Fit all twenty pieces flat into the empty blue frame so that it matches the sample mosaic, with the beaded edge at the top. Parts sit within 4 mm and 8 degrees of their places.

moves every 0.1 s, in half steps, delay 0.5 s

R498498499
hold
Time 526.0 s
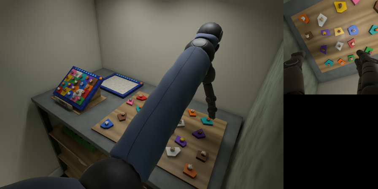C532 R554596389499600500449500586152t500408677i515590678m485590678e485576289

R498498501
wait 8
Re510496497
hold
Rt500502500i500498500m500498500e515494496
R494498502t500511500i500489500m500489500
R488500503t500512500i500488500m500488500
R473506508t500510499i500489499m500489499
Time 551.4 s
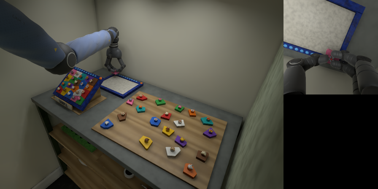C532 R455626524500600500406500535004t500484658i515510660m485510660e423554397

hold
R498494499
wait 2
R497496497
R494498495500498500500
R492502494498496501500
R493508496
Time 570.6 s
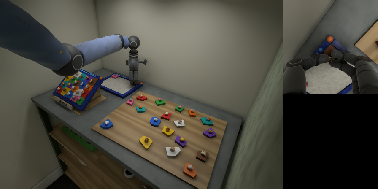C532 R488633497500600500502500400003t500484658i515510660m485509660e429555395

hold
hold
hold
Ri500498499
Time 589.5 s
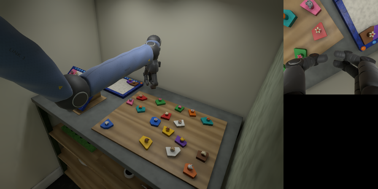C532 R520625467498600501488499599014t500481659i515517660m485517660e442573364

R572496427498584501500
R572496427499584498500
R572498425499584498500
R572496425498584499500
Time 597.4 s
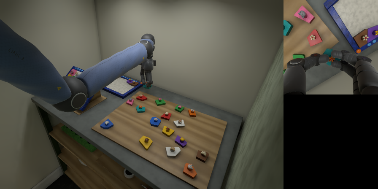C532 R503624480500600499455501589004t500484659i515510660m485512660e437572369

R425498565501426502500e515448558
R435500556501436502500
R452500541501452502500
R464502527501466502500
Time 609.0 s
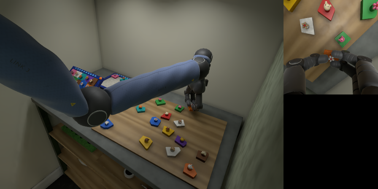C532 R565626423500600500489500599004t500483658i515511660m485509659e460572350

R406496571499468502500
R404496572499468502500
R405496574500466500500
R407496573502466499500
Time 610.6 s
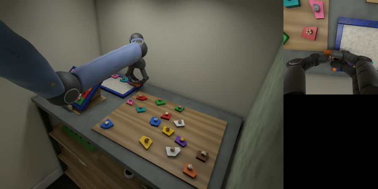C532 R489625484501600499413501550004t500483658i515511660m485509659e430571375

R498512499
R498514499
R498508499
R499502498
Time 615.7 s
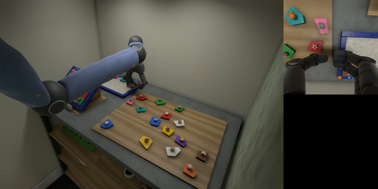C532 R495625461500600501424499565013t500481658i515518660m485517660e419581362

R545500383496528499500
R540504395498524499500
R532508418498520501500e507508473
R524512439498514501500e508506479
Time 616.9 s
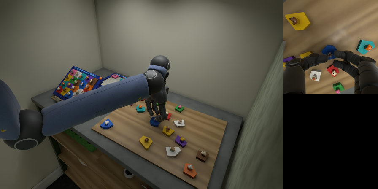C532 R519629403500600500462500593013t500481658i515518660m485517660e412590342

R498502494t500497500i500503500m500504500
R498508494
R498516494m500503500
R497522497
R498520499
R498512501
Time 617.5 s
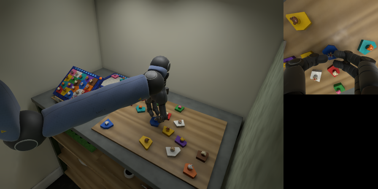C532 R519630402500600500462500593016t500480658i515519660m485519660e412590342

R500504500
R498500499
R498500499
hold
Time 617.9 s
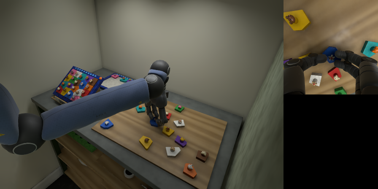C532 R519634402500600500462500593019t500478658i515520660m485520660e413591339

hold
Rt500506500i500496500m500495500
hold
Ri500496500
Rt500498500i500496500m500495500
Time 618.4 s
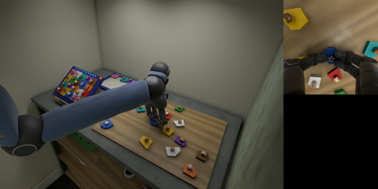C532 R519635402500600500462500593019t500478658i515520660m485520660e413591338

Ri500496500
Ri500496501m500496501
Ri500496501m500496501
Ri500496501m500496501
Ri500495500m500495500
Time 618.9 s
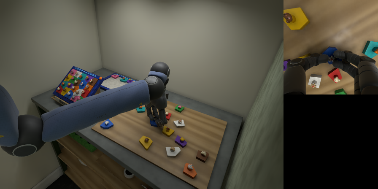C532 R519635402500600500462500593010t500483658i515516659m485515660e413591338

Rt500502500i500500499m500500499
Rt500504499i500500499m500499499
Rm500500499
R498498499t500504499i500498499m500498499
hold
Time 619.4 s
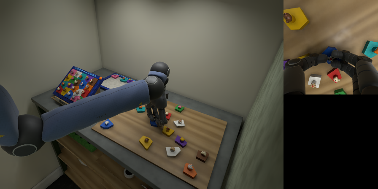C532 R519635402500600500462500593007t500480658i515510660m485509660e413591338

R498496499
hold
R498492499
R498486499
R498478499
R498472499
R496468501
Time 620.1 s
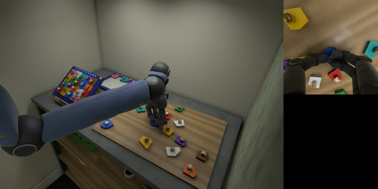C532 R519635402500600500462500593004t500483658i515511659m485509659e413591338

R493468506
R489470518
R482470532
R471476552500502500500
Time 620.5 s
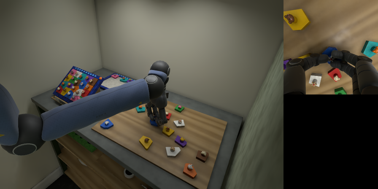C532 R519632402500600500462500593004t500483658i515511659m485509659e412591340

R461488574
R452496591500502500500
R447496603500502500500
R443496610
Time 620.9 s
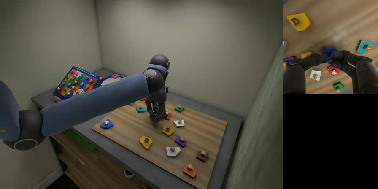C532 R517626405500600500462500593004t500483658i515511659m485509659e412590344

R442496615502502501500
R442496615502504501500
R441496613
R441496613
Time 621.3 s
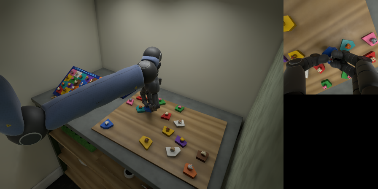C532 R509625422500600499464501593004t500483658i515511659m485509659e413588347

R441494613504502501500
R443494612
R443496612502502499500
R446496607502502499500
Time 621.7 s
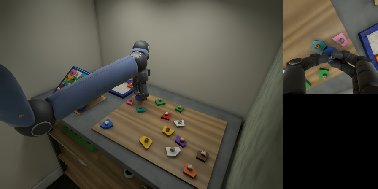C532 R497625447500600498466501594004t500483658i515511659m485509659e417585355

R451498596504502501500
R461498574504502501500
R470500555
R481500535
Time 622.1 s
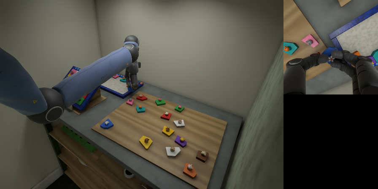C532 R485625471500600499467501594004t500483658i515511659m485509659e422579365

R489502518
R494504508
R498510501
R499514498
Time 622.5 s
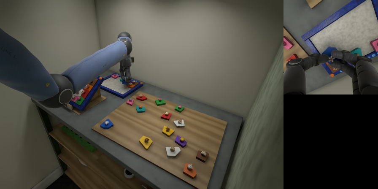C532 R476625490500600499468501595004t500483658i515511659m485509659e425572375

R498512499
R498504499
R498500499
hold
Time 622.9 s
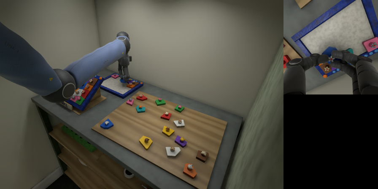C532 R474627494500600500468500595004t500483658i515511659m485509659e426571376

hold
hold
hold
R496498501
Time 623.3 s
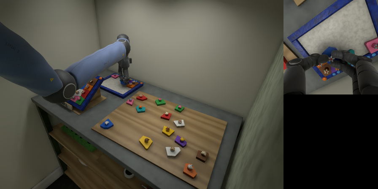C532 R474630494500600500468500595004t500483658i515511659m485509659e427571375

R497500503502498499500
R498502501
R498504499
R498506499
R498504499
R500504500
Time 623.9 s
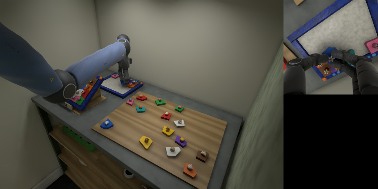C532 R474630495500600500468500595004t500483658i515511659m485509659e427571375

R500504500t500503498i500498500m500498500
R500502500
R500500500
R500500500
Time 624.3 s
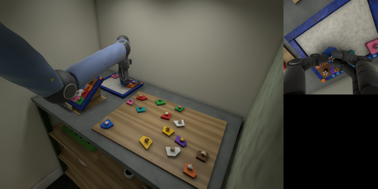C532 R474632495500600501468500595004t500483658i515511659m485509659e427572375

R500500500
hold
hold
hold
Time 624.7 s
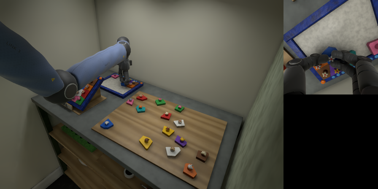C532 R474633495500600501468499595004t500484658i515511660m485510660e428571375

hold
hold
Rt500502499
Rt500500501i500499500m500499500
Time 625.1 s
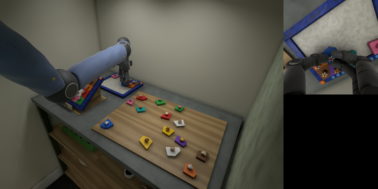C532 R474634496500600501468499595004t500484658i515511660m485509660e429571375

R498494499t500498500i500502500m500502500
Rt500497500i500503500m500503500
Rt500496499i500505500m500505500
hold
Rt500501500i500504500m500505500
hold
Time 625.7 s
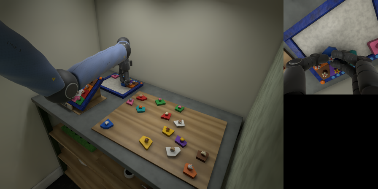C532 R474634496500600501468499595005t500483658i515511660m485510661e429571375

Rt500502501
hold
R499490498
R499482496
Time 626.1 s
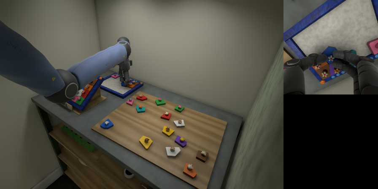C532 R474634496500600501468499595013t500479658i515516660m485515660e428571375

R498474494
R500466492
R508464483499502498500
R516470468498504499500
R527480450498504501500
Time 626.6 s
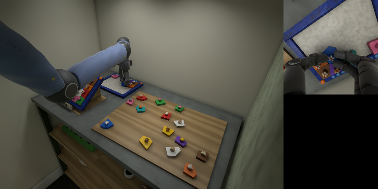C532 R475632495500600501468499595013t500481659i515517660m485517660e428571375

R539488433500506500500
R550496413500508500500
R558498400500510500500e496526457
R563498394498510501500
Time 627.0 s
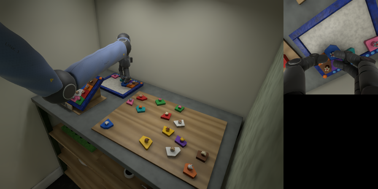C532 R476627493501600501468500595013t500481659i515517660m485517660e426573374

R563498394498510499500
R562498397498512499500
R563498394498512499500
R563496394498510501500
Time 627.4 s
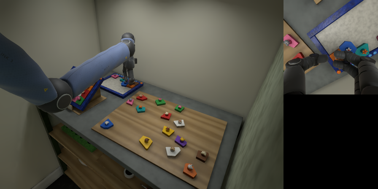C532 R486625477500600501473499596013t500481659i515517660m485517660e423579365

R563496394498510501500
R561498395498510499500
R563498394498510499500
R563498394498510499500
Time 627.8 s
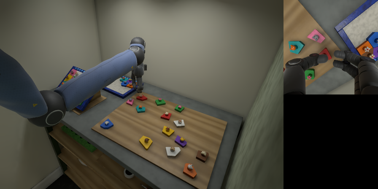C532 R499625454500600501481499598013t500481659i515517660m485517660e421584355

R563496394498510499500
R564496396498512499500
R564496396500512500500
R563498394500510500500e525502480
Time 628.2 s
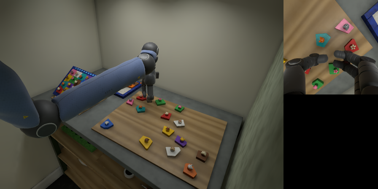C532 R515625428500600501489499599013t500481659i515517660m485517660e421587347

R563496394498510499500e529502479
R563496394498510499500
R563496394498510499500
R563496394498510499500
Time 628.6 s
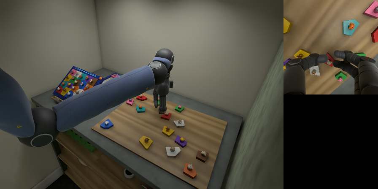C532 R527625409500600501497499600013t500481659i515517660m485517660e423589342

R563496394498510499500
R558498400499510498500
R552500412499510498500
R540506430498508499500
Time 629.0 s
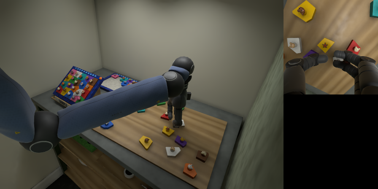C532 R541625386499600501504499600013t500481659i515517660m485517660e428589338

R531510447
R517512466500502500500
R507506481500502500500
R502500493
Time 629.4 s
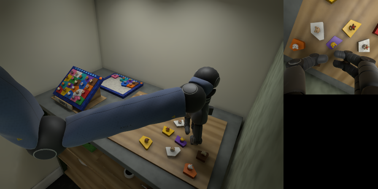C532 R555626364500600501512499599013t500481659i515517660m485517660e435589333

R499498496
hold
hold
hold
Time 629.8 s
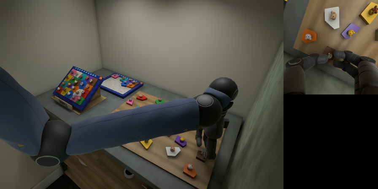C532 R561629354499600501515499599013t500481659i515517660m485517660e439589329

hold
R500502500t500497500i500503500m500503500
R501510502
R500518500
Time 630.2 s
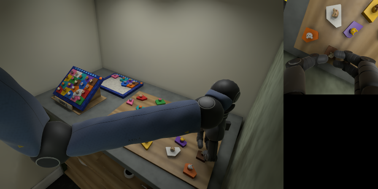C532 R561629353500600500515500599013t500481659i515517660m485517660e439589328

R498522499
R498520499
R498514499
R498504499
R498500499m500501500
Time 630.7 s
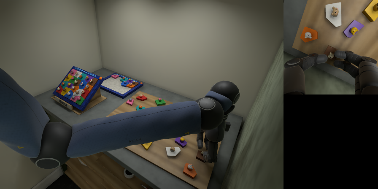C532 R561631354499600500515500599019t500479659i515520660m485520660e439589327

hold
Ri500501500
hold
hold
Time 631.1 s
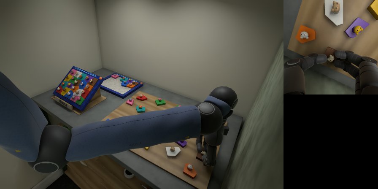C532 R561635354500600500515500599019t500478658i515520660m485520660e439589325

Rt500505500i500496500m500496500
hold
Ri500496500m500495500
R496498499t500503501i500496501m500496501
Rt500498501i500496501m500496501
Ri500496500m500495500
Rt500497500i500495500m500495500
Ri500495500m500495500
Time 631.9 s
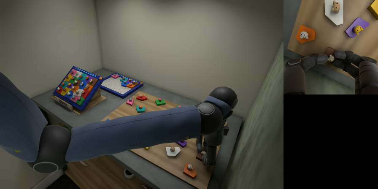C532 R561635354500600500515500599012t500482658i515517659m485517660e439589325

Ri500495500m500495500
Rt500502500i500500499m500500499
Rt500504499i500500499m500500499
Ri500500499
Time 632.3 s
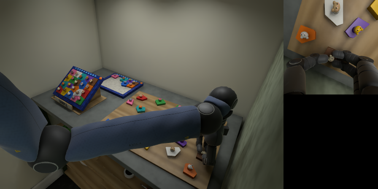C532 R561635354500600500515500599008t500482658i515513660m485512660e439589325

Rt500504499i500498499m500498499
R498496499
Ri500497499
hold
hold
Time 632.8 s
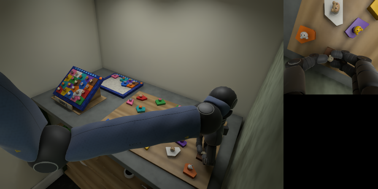C532 R561635354500600500515500599004t500483658i515511659m485509659e439589325

R498490501
R498482499
R498474499
R498470499
R495468504500502500500
R490468509500506500500
R482470524500514500500
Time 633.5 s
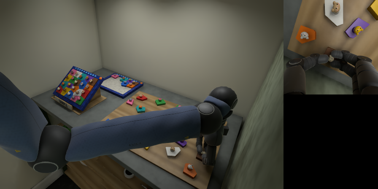C532 R561634354500600500515500599004t500483658i515510660m485509659e439589326

R472472539500524500500
R455482561500538500500
R442492579500550500500e473506501
R432498595500558500500
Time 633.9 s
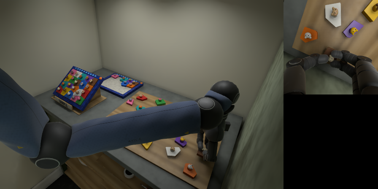C532 R561628354500600500516500599004t500483658i515510660m485509659e439589329

R428498604500562500500
R423498608502566501500
R423496608502566501500
R423498608502566499500
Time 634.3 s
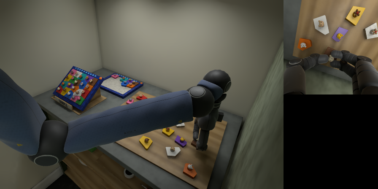C532 R553624365500600500538500592004t500483658i515510660m485509659e433590330

R424498610502566499500
R426496609504566501500
R426496609504566501500
R424496610502568501500
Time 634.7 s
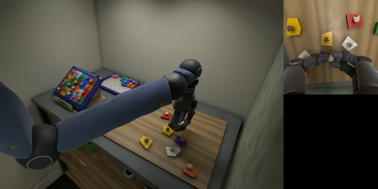C532 R538624388500600499576500565004t500483658i515510660m485509659e428592327

R423494608502568501500
R426494609502566501500
R426496609502566499500
R424496610502566499500
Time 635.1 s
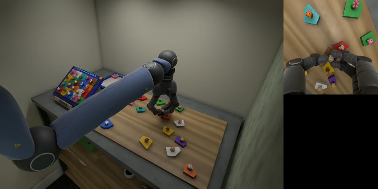C532 R522625412500600499598500521004t500483658i515510660m485509659e429591328

R426494609504566501500
R426492609504566501500
R426494609502566501500
R426496609502566499500
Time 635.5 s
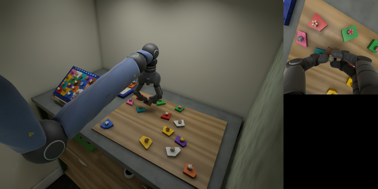C532 R504625438500600499594499465004t500483658i515510660m485509659e433589334

R424494610502566499500
R423494608502566499500
R426494605502566499500
R432496595502558499500
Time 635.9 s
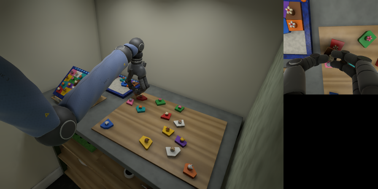C532 R490625459500600499570499429004t500483658i515510660m485509659e436583348

R442498581504550499500
R455500561504538499500
R468500541502526499500
R479500523502516499500
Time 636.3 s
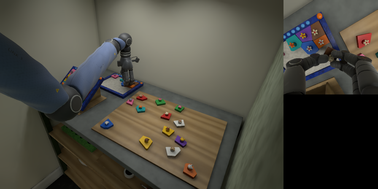C532 R472625486500600499521499402004t500483658i515510660m485509659e433574368

R491502511502508499500
R495506504
R496512501
R498514499
